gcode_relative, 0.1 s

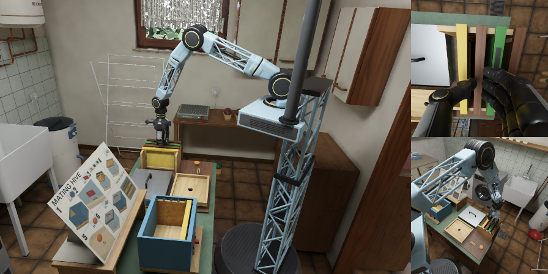R 736 170 202, 0 1 -100, 50 -86 -1, 9, tips 0 -18 176, 30 15 178, 0 15 178, -30 15 178. Camera -323 1296 1012, 48 -76 -45, -83 -56 6

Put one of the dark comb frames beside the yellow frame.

G91 G1 X0.0 Y0.4 Z-2.0
